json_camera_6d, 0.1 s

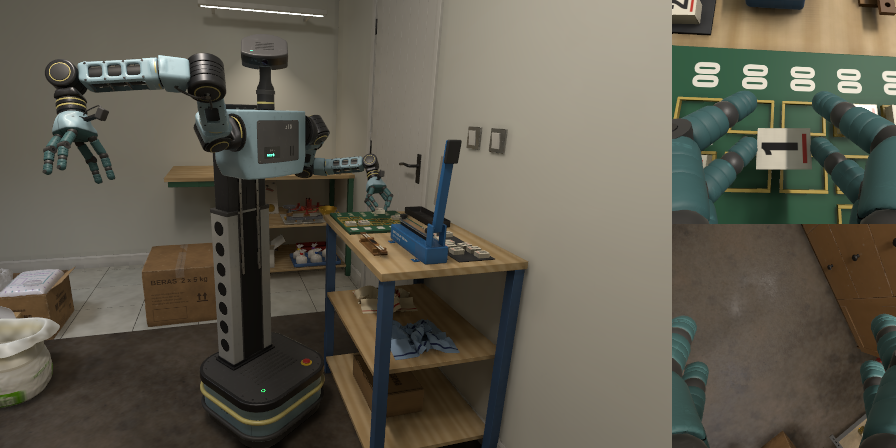R -570 -117 926, 20 97 -10, -25 -5 -97, 112, tips 19 -66 131, 19 66 131, -19 66 131, -19 -66 131. L 186 -73 1729, 14 88 -45, -96 1 -29, 36, tips 19 26 131, 19 -26 131, -19 -26 131, -19 27 131. Base. Camera 468, 2 -96 -27
{"right": {"position": [-0.570, -0.117, 0.926], "rotation": [0.946, -0.223, -0.234, -0.250, -0.048, -0.967], "gripper": 0.112, "thumb": [0.019, -0.066, 0.131], "index": [0.019, 0.066, 0.131], "middle": [-0.019, 0.066, 0.131], "ring": [-0.019, -0.066, 0.131]}, "left": {"position": [0.186, -0.073, 1.729], "rotation": [0.247, -0.473, -0.846, -0.958, 0.010, -0.285], "gripper": 0.036, "thumb": [0.019, 0.026, 0.131], "index": [0.019, -0.026, 0.131], "middle": [-0.019, -0.026, 0.131], "ring": [-0.019, 0.027, 0.131]}, "base": [0.000, 0.000, 0.000]}

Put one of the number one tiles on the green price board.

{"right": {"position": [-0.570, -0.117, 0.925], "rotation": [0.946, -0.224, -0.234, -0.250, -0.047, -0.967], "gripper": 0.112, "thumb": [0.019, -0.066, 0.131], "index": [0.019, 0.066, 0.131], "middle": [-0.019, 0.066, 0.131], "ring": [-0.019, -0.066, 0.131]}, "left": {"position": [0.131, -0.076, 1.755], "rotation": [0.259, -0.459, -0.850, -0.959, -0.013, -0.285], "gripper": 0.036, "thumb": [0.019, 0.026, 0.131], "index": [0.019, -0.026, 0.131], "middle": [-0.019, -0.023, 0.130], "ring": [-0.019, 0.023, 0.131]}, "base": [0.000, 0.000, 0.000]}
